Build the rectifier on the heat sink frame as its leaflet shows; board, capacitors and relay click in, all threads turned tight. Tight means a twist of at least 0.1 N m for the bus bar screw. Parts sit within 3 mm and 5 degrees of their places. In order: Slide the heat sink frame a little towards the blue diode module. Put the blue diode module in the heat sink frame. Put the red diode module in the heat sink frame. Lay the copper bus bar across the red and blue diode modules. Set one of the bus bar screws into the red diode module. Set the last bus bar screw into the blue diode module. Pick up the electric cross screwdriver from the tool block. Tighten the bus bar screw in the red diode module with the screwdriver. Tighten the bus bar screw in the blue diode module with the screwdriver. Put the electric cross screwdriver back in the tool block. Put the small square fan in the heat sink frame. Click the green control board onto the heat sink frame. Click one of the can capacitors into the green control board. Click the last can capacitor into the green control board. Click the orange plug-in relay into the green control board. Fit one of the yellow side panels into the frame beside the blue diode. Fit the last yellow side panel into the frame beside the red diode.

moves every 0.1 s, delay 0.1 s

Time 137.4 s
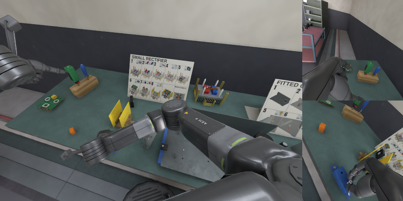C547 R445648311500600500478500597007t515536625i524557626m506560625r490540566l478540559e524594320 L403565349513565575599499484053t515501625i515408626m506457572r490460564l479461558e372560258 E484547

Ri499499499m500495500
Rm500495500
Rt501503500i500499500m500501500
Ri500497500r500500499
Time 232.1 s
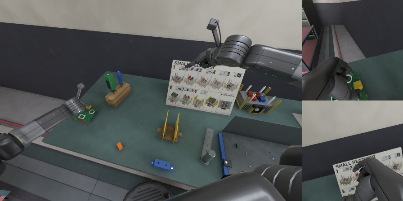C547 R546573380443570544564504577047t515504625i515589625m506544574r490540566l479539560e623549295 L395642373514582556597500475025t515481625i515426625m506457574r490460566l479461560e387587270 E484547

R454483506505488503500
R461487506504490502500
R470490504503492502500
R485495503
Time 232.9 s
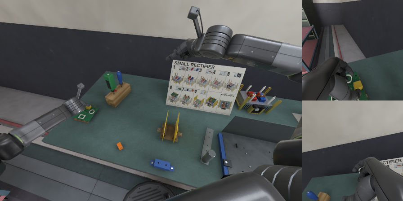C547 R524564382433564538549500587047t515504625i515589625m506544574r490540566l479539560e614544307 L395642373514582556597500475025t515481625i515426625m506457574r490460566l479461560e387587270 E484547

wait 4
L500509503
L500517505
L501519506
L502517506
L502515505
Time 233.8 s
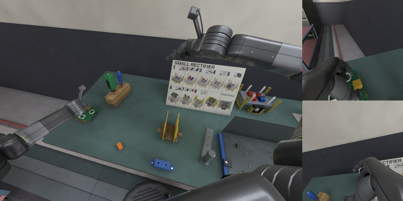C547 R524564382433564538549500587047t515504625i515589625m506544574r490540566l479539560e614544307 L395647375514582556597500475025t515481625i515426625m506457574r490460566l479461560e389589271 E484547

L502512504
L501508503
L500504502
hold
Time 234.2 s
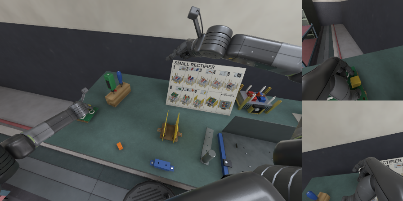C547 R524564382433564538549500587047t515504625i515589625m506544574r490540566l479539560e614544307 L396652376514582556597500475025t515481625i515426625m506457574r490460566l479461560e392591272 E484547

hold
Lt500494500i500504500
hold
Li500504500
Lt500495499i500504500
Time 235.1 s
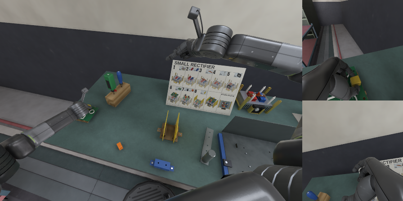C547 R524564382433564538549500587047t515504625i515589625m506544574r490540566l479539560e614544307 L396652376514582556597500475011t516471625i516433625m506457574r490460566l479461560e392591272 E484547

Li500504500
Lt500499500i500501500
Lt500492497i501508497m500500499r500500498l500500499
Lt501485495i502515495m500500497r500500497l500500497
Lt502480493i503519493
Lm500500497r500500497l501500497
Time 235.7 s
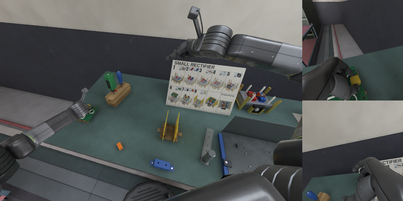C547 R524564382433564538549500587047t515504625i515589625m506544574r490540566l479539560e614544307 L395652376514582556597500475007t516468624i516436625m506457573r490460565l479461559e392591272 E484547

L500493501m500500497r500500497
L499479501500499500500m500500497r500500497l501499498
L495465499500497500500m500500497r500500497l500500498
L492457496500495500500
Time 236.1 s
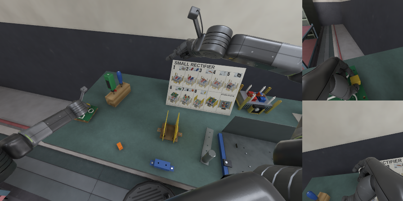C547 R524564382433564538549500587047t515504625i515589625m506544574r490540566l479539560e614544307 L395647376514582556597500476006t516467624i516436625m506456569r490460561l479460556e390589272 E484547

L489454493499494500500m500500497r500499497l500500498
L489454493499493500500
L489454494500493500500m500500497r500499498l500499498
L489454494500493500500
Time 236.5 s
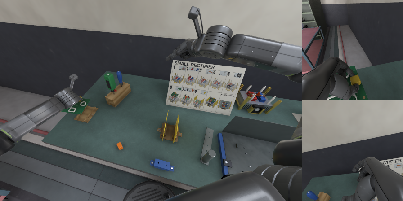C547 R524564382433564538549500587047t515504625i515589625m506544574r490540566l479539560e614544307 L391627372509582557599500485006t516467624i516436625m507456566r490460558l479460553e384581270 E484547

L489454493500494500500m500499498r500499499
L489453493499494500500
L489452494499493500500m500499499r499499499l500499499
L489454494500493500500
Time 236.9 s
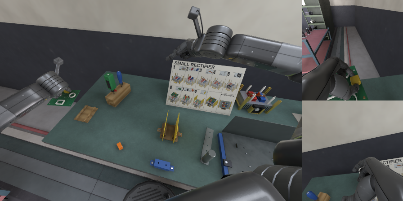C547 R524564382433564538549500587047t515504625i515589625m506544574r490540566l479539560e614544307 L385606369503582557600500494007t516467624i516436625m507456564r490459557l478459552e380572269 E484547

L489454494500493500500
L489454493500493500500r500498499
L490457494500494500500
L492467496499495500500
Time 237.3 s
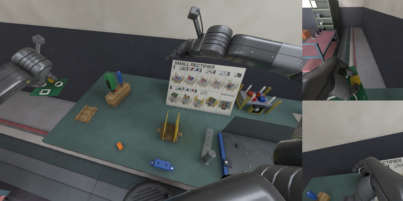C547 R524564382433564538549500587047t515504625i515589625m506544574r490540566l479539560e614544307 L380585365497582558600500505007t516467624i516436625m507455563r490458556l478459551e379563269 E484547

L495480499
L499492501
hold
hold
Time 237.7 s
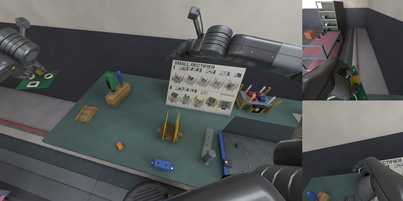C547 R524564382433564538549500587047t515504625i515589625m506544574r490540566l479539560e614544307 L377575363495582557600500510007t516467624i516436625m507455563r490457556l478458551e379558270 E484547

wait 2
B499497496
B496489485
B493479470
B489468454
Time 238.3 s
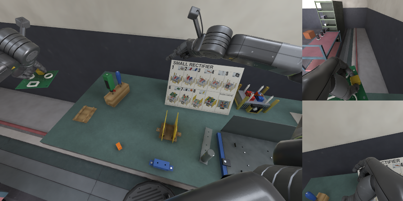C547 R525564382433564538549500587047t515504625i515589625m506544574r490540566l479539560e616544307 L378576363495582557600499509007t516467624i516436625m507455563r490457556l478458551e381558270 E484547

B486460442
B483454434
B482453432
L497502499500499500500 B482453432
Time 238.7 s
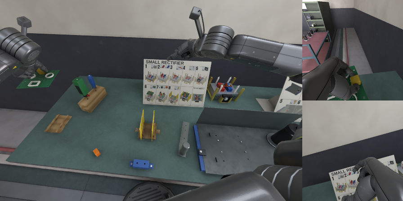C547 R526564382433564538549500587047t515504625i515589625m506544574r490540566l479539560e615545306 L379575363495582557600500509007t516467624i516436625m507455563r490457556l478458551e380558270 E484547

L497501498 B484457438
B486463446
B489471457
B493482472
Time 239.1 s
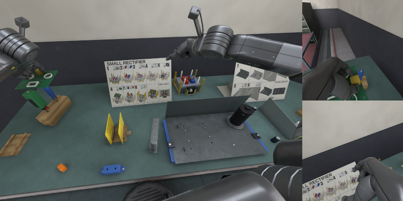C547 R524564381433564538549500587047t515504625i515589625m506544574r490540566l479539560e614544306 L377575363494582557599500510007t516467624i516436625m507455563r490457556l478458551e378558269 E484547

B497492488
B501493492
B504486482
R501503506500500500500 B506474465
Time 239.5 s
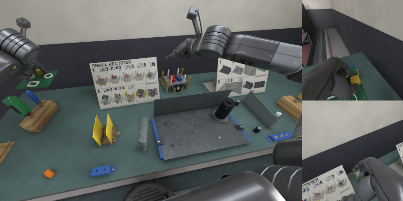C547 R524564383433564538549500587047t515504625i515589625m506544574r490540566l479539560e613544310 L376575365494582557599500510007t516467624i516436625m507455563r490457556l478458551e379558273 E484547

B505463450
B504455440
B505451432
B506449429
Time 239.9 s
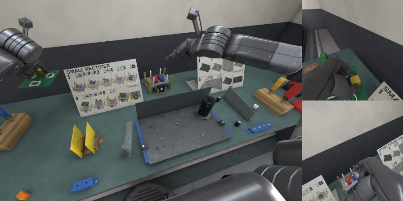C547 R524565384433564538549500587047t515504625i515589625m506544574r490540566l479539560e610544309 L377574365494582557600500510007t516467624i516436625m507455563r490457556l478458551e377558272 E484547

B505452432
R491497494 B502458440
B500463448
B500472461
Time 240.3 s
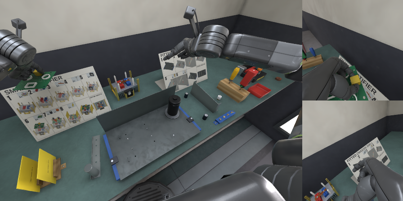C548 R521565381433564537549500587047t515504625i515589625m506544574r490540566l479539560e610543306 L374576362494582557599500510007t516467624i516436625m507455563r490457556l478458551e375559266 E484547

B500482476
B501492490
B504493490
Lt503481493i502518494 B509487478
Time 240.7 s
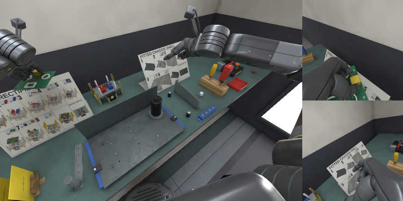C547 R520564381432563538549500587047t515504625i515589625m506544574r490540566l479539560e607543308 L373574362494582557599501510007t516467624i516436625m507455563r490457556l478458551e372559267 E484547

B515477462
B521468448
B524462438
B525458433
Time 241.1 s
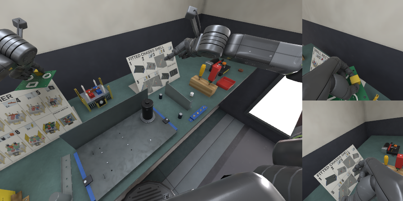C548 R523564381433564538549500587047t515504625i515589625m506544574r490540566l479539560e612544307 L375575363495582557600500510006t516467624i515436625m507455563r490457556l478458551e377558268 E484547

B525457431
B524459434
B522463440
B519468448
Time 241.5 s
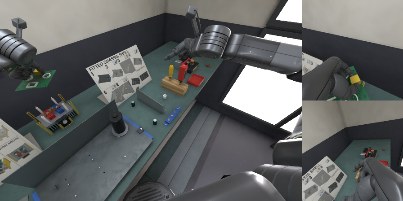C548 R522564381433564538549500587047t515504625i515589625m506544574r490540566l479539560e610544307 L375575362494582557600500510006t517467624i515436625m507455563r490457556l478458551e375559267 E484547

Lt501483494 B514476460
B509485475
B504495491
hold
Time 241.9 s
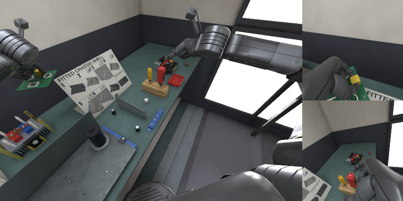C548 R522565382432564537549501587047t515504625i515589625m506544574r490540566l479539560e609544306 L375575363494582556599500510006t517467624i515436625m507455563r490457556l478458551e374558267 E484547

hold
hold
hold
hold
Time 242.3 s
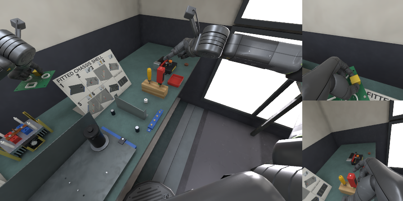C547 R521564381433564538549499587047t515504625i515589625m506544574r490540566l479539560e610543308 L374575362495582557599500510006t517467624i515436625m507455563r490457556l478458551e376559268 E484547

hold
hold
hold
hold
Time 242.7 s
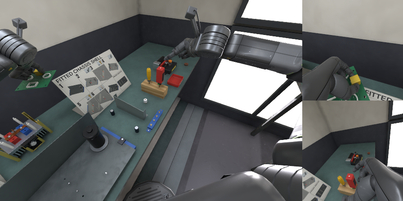C547 R522564381433564538549500587047t515504625i515589625m506544574r490540566l479539560e609544307 L374575362494582557599500510006t517467624i515436625m507455563r490457556l478458551e375558268 E484547

L490509495500495500500
L481516488499489500500
L475521484499486499500t500483494i503519494e495497493
L471524482499484499500e494496491
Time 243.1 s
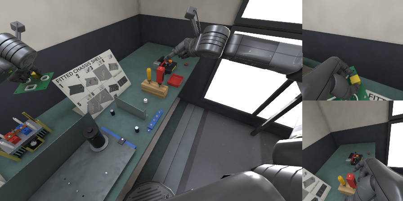C548 R522564381433564538549500587047t515504625i515589625m506544574r490540566l479539560e610544307 L371578360490582556598500518006t517467624i515436625m507455563r490457556l478458551e374560266 E484547

L470525481499483499500e494496490
L470525481499483499500e496499494
L469524481499483499500e496501493
L470526481498483499500e497497495
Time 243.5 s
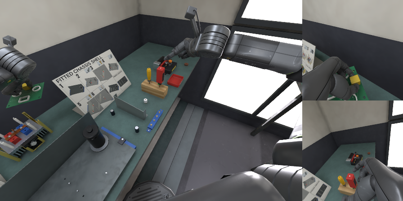C547 R522564381433564538549500587047t515504625i515589625m506544574r490540566l479539560e610544307 L358588351477583551591499542006t516467624i515436625m507455563r490457556l478458551e372559263 E484547

L470525481498482499500
L470524481499482499500
L470525481499483499500
L469525482499483500500
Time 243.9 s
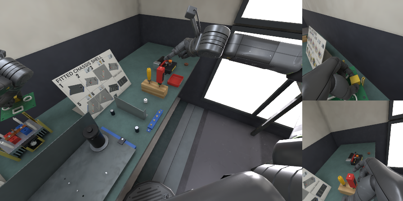C547 R522564381433564538549500587047t515504625i515589625m506544574r490540566l479539560e610543307 L345598342466584542577499564006t516467624i515436625m507455563r490457556l478458551e371560261 E484547

L469525482499483500500
L470525482499483499500
L470525482499483499500
L472525484499484499500
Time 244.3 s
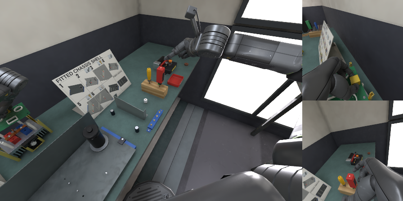C548 R522564381433564538549500587047t515504625i515589625m506544574r490540566l479539560e610543307 L332608332457585531558499582006t516467624i515436625m507455563r490457556l478458551e372564262 E484547

L479525488499488499500
L487524494499493500500
L493515498
L497506501
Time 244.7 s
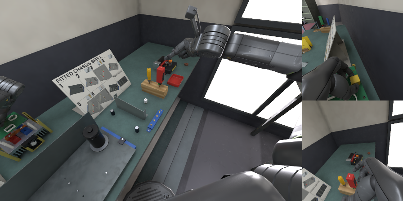C548 R522564381433564538549500587047t515504625i515589625m506544574r490540566l479539560e610544307 L323618326453586522542500591006t515467624i515436625m507455563r490457556l478458551e375568266 E484547

hold
hold
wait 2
L497502502
L496503502
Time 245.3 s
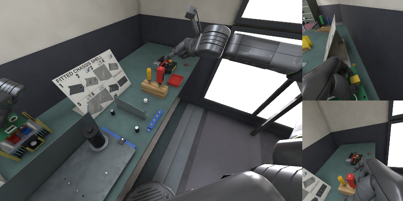C548 R522564381433564538549500587047t515504625i515589625m506544574r490540566l479539560e610544307 L323619326453585522542500591006t515467624i515436625m507455563r490457556l478458551e376569266 E484547

hold
Lt500483494i503520493
L498502502
hold
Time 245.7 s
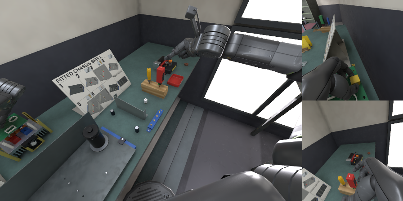C548 R522564381433564538549500587047t515504625i515589625m506544574r490540566l479539560e610544307 L322619326453585522542500591006t515467624i515436625m507455563r490457556l478458551e376569267 E484547

hold
L499503502499500500500
L500504502498501500500
L500504502497501500500
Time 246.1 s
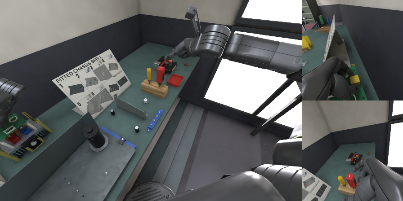C547 R522564381433564538549500587047t515504625i515589625m506544574r490540566l479539560e610544307 L322619326453585521542501591006t514467624i515436625m507455563r490457556l478458551e376569267 E484547

L499504501
L499505501499500500500
L498507501
L498507502
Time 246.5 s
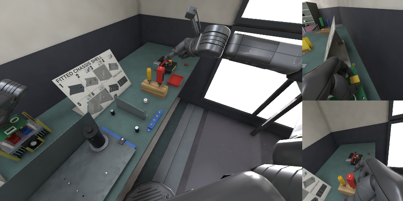C548 R522564381433564538549500587047t515504625i515589625m506544574r490540566l479539560e610544307 L323620326453586519543503590006t514467624i515436625m507455563r490457556l478458551e376569267 E484547

L498506502
L499508502
L498509502
hold
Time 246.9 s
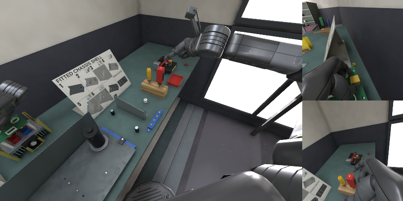C547 R522564381433564538549500587047t515504625i515589625m506544574r490540566l479539560e610544307 L323622326452586520543503590006t515467624i515435625m507455563r490457556l478458551e377570268 E484547

hold
L499505503499500501500t501485495
L499505503498500503500
L499504503498500504500
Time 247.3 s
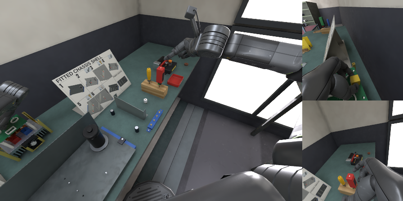C547 R522564381433564538549500587047t515504625i515589625m506544574r490540566l479539560e609543307 L322622326452585519543504590006t516466623i515435625m507455563r490457556l478458551e377570268 E484547

L499501502499499504500
L499499502499499504500
L499500502498499504500
L499500502498499504500e499493501
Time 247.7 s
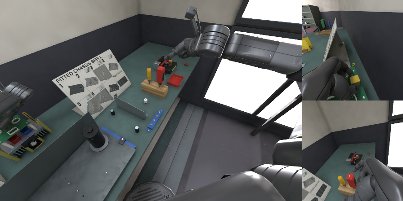C548 R522564381433564538549500587047t515504625i515589625m506544574r490540566l479539560e610544307 L323622326446583517542508591006t515467624i515436625m507455563r490457556l478458551e378571269 E484547

L498501502499499503500
hold
L498503502
hold
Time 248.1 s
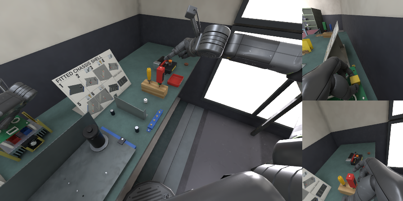C548 R522564381433564538549500587047t515504625i515589625m506544574r490540566l479539560e610543307 L323621326443580515540511591007t515467624i515436625m507455563r490457556l478458551e379570270 E484547

L498503503
hold
L498503502
hold
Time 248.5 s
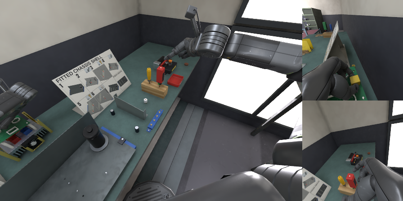C547 R522564381433564538549500587047t515504625i515589625m506544574r490540566l479539560e610543307 L323621326443580515540511591007t515467624i515436625m507455563r490457556l478458551e379570271 E484547

L497503501
hold
L498502500
L499502501
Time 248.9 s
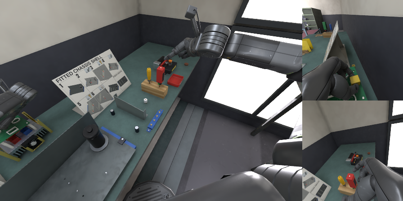C548 R522564381433564538549500587047t515504625i515589625m506544574r490540566l479539560e610543307 L323621326443580515540511591007t515467624i515436625m507455563r490457556l478458551e379570271 E484547

hold
L499502503
hold
L498502503
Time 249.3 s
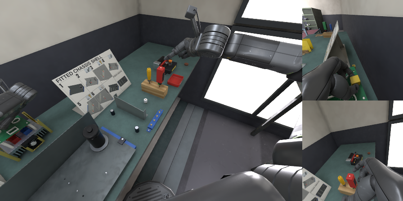C548 R522564381433564538549500587047t515504625i515589625m506544574r490540566l479539560e610543307 L323621326443580515540511591007t515467624i515436625m507455563r490457556l478458551e379570270 E484547

L498503503
L497503503
L497503502
L498502501500500501500
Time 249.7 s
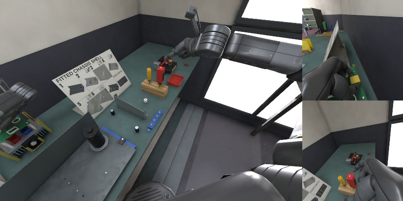C547 R522564381433564538549500587047t515504625i515589625m506544574r490540566l479539560e610543307 L323621327443580515540511591007t515467624i515436625m507455563r490457556l478458551e379570271 E484547

L498503501
L498506501
L498509502
L499507502
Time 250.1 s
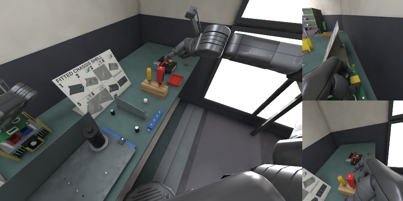C548 R522564381433564538549500587047t515504625i515589625m506544574r490540566l479539560e610543307 L323622326442580515540512591007t515467624i515436625m507455563r490457556l478458551e379570271 E484547

hold
L498504502
hold
L498503502
L498497502
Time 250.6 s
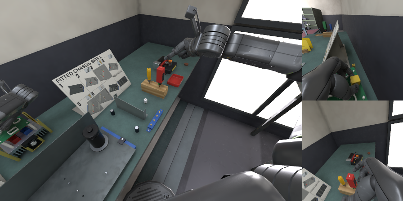C547 R522564381433564538549500587047t515504625i515589625m506544574r490540566l479539560e610543307 L323623326442580516540511591007t516467624i515436625m507455563r490457556l478458551e379571271 E484547

L498490502
L498492501502500501500
L498498500503500501500
L498502500502500501500
